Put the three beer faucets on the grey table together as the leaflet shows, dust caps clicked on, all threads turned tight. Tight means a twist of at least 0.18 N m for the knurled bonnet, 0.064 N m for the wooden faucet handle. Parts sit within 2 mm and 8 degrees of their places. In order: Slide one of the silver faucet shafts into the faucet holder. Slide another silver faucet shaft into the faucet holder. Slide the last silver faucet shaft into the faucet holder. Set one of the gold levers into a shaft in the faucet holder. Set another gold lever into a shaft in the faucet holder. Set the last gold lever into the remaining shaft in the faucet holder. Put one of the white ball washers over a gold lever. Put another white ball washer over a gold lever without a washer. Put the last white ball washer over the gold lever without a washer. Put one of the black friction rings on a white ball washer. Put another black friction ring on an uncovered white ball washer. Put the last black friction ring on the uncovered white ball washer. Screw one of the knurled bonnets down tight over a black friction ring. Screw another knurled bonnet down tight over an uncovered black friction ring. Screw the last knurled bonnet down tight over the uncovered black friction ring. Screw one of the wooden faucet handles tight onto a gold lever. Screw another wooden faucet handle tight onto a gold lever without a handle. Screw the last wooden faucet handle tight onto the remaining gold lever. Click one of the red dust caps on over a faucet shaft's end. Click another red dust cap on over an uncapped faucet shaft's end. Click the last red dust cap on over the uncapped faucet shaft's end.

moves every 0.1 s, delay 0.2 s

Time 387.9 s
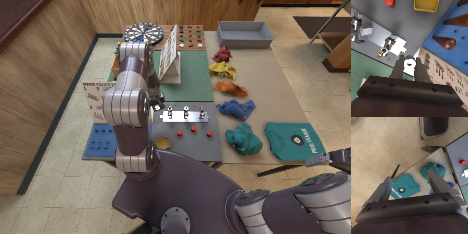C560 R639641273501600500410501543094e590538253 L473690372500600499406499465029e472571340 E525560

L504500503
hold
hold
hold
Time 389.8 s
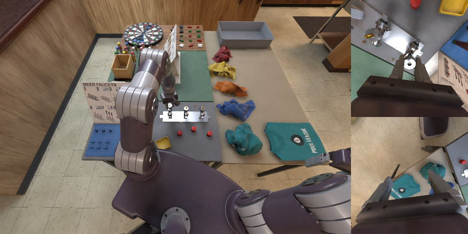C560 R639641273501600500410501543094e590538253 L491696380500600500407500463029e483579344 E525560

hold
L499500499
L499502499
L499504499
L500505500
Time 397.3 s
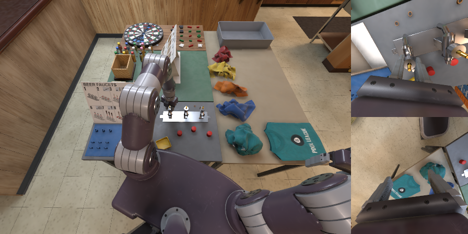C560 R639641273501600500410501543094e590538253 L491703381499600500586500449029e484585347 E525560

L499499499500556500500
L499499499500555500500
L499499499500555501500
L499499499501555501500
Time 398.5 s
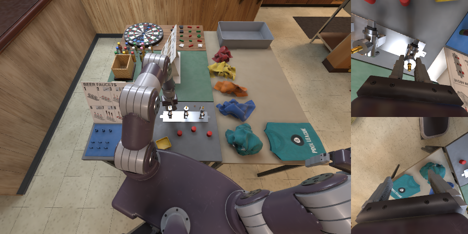C560 R639641273501600500410501543094e590538253 L491704380500600500400500494029e484585347 E525560

L500499500500555501500
L500499500500556501500
L500499500501557500500
L500499500501557500500
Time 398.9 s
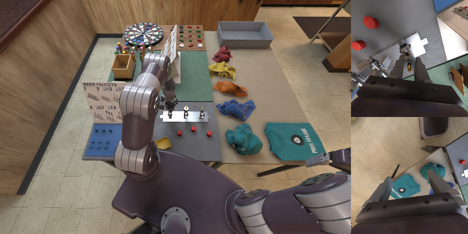C560 R639641273501600500410501543094e590538253 L491704380500600499429500571029e484585347 E525560

L500499499501556501500
L500499499501555501500
L500499499500556500500
L500499499500555500500
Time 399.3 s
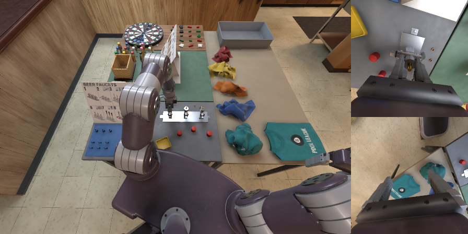C560 R639641273501600500410501543094e590538253 L491704380500600500508500600029e484585347 E525560

L500499499500555500500
L500499499500556501500
L500499499500555501500
L500499499500545500500
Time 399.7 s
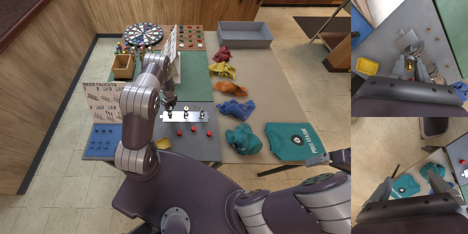C560 R639641273501600500410501543094e590538253 L491704380500600500580500560029e484585347 E525560

L500499499500534500510
L500499499500518500509
L500499499500502500500
L499500499500477500500
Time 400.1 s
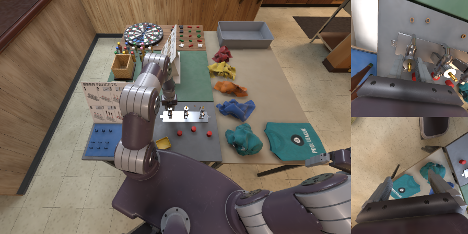C560 R639641273501600500410501543094e590538253 L491704381500600500600500503039e484585347 E525560

L499500499500455500500
L499499499501446499500
L499499499501445499500
L499499499500444500500
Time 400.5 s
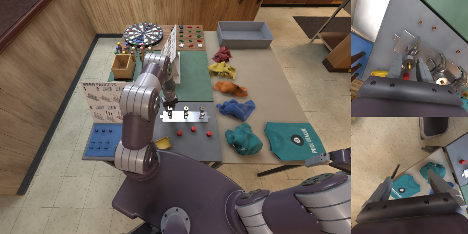C560 R639641273501600500410501543094e590538253 L491704380500600500589500545038e484585348 E525560

L500499499499445500500
L500499499500445499500
L499500499500444499500
L499500499500445499500
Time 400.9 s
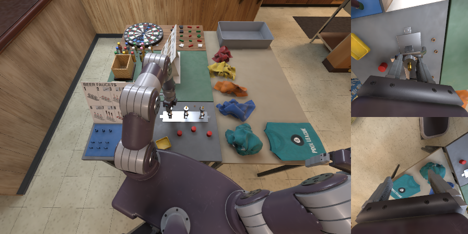C560 R639641273501600500410501543094e590538253 L491704380500600500524500597038e484585347 E525560

L499499499500444500500
L499499499500444500500
L499499500500444499500
L500499500500444499500
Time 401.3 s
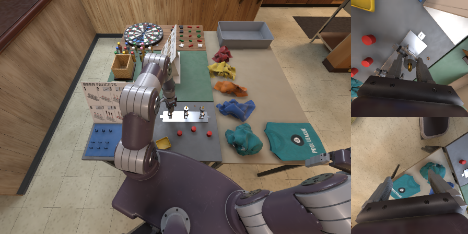C560 R639641273501600500410501543094e590538253 L491704380499600500443500582038e484585347 E525560

L500499499500445499500
L499499499500445499500
L499499499500445500500
L499499499500445500500
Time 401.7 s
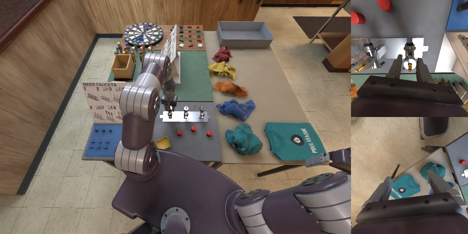C560 R639641273501600500410501543094e590538253 L491704380500600500401500511038e484585347 E525560

L499500499500444499500
L499500500500444499500
L500499500500444499500
L500499499501444500500
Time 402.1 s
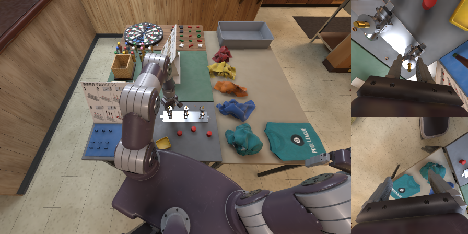C560 R639641273501600500410501543094e590538253 L490704380500600500426500433038e484585347 E525560

L499499499501443500500
L499499499500444499500
L499499499500444499500
L499499499500445500500
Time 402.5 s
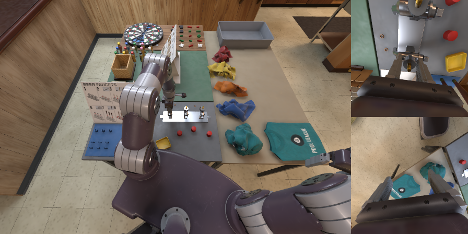C560 R639641273501600500410501543094e590538253 L491704380500600500503500400038e484585347 E525560

L500499500500447500500
L500499500501454499500
L499499499501466500486
L499499499500482500500
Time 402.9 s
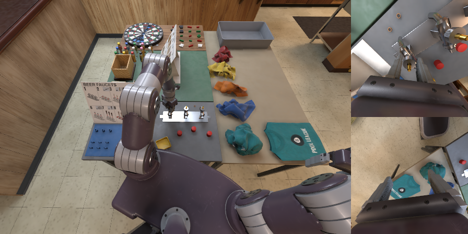C560 R639641273501600500410501543094e590538253 L491704381500600500575500434038e484585347 E525560

hold
L500500499500499500500
hold
L500500499500500500494
